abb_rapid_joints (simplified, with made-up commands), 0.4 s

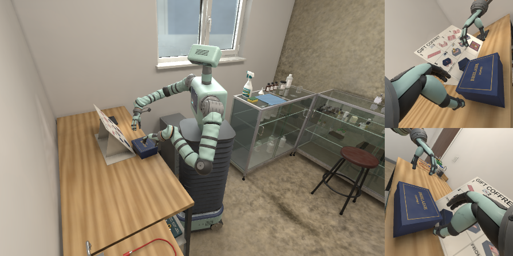R joints 41 51 -47 95 116 -50 -26, 465 -107 130, -2 37 -93, 39 86 33, 58, tips 15 5 105, 18 75 105, 4 76 105. L joints 14 43 -41 135 28 -74 72, 373 100 130, 25 -25 -94, -90 29 -32, 58, tips 15 -5 105, 17 -76 105, 3 -76 105. Torso joints 350. Base. Camera 345 1128 864, -20 -83 -51, -98 20 5
T_ROB_R: MoveAbsJ [40.9,50.8,-47.3,95.2,115.5,-49.6,-26.2], v10, fine, tool0;
T_ROB_R: g_MoveTo 58.0;
T_ROB_R: Set_thumb [14.7,5.3,104.7];
T_ROB_R: Set_index [18.2,75.4,105.1];
T_ROB_R: Set_middle [3.6,76.3,105.3];
T_ROB_L: MoveAbsJ [14.0,42.7,-41.0,135.4,28.1,-73.8,71.5], v10, fine, tool0;
T_ROB_L: g_MoveTo 58.4;
T_ROB_L: Set_thumb [14.7,-4.9,104.9];
T_ROB_L: Set_index [17.5,-76.1,105.4];
T_ROB_L: Set_middle [3.4,-75.9,104.9];
Set_torso [349.8];
Set_base [0.0,0.0,0.0];

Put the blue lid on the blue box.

T_ROB_R: MoveAbsJ [41.0,52.2,-46.8,96.4,116.6,-50.2,-25.4], v30, fine, tool0;
T_ROB_R: g_MoveTo 60.5;
T_ROB_R: Set_thumb [13.5,3.4,104.5];
T_ROB_R: Set_index [18.2,75.5,105.1];
T_ROB_R: Set_middle [3.6,76.5,105.3];
T_ROB_L: MoveAbsJ [14.1,43.2,-40.4,137.4,29.7,-76.1,72.5], v30, fine, tool0;
T_ROB_L: g_MoveTo 60.8;
T_ROB_L: Set_thumb [13.1,-2.2,104.9];
T_ROB_L: Set_index [17.5,-76.3,105.4];
T_ROB_L: Set_middle [3.4,-76.1,104.9];
Set_base [0.1,-0.1,0.0];
